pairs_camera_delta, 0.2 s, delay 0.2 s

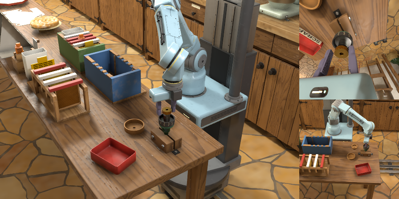R 76 32 1239, 0 84 54, 93 -20 32, 42. Base. Camera 1657, 0 -85 -53

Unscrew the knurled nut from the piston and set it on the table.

position x=-1 y=+9 z=-13 rotation rx=+0.0 ry=+42.9 rz=+27.5 | base forward=+0 left=+0 turn_left=+0.0
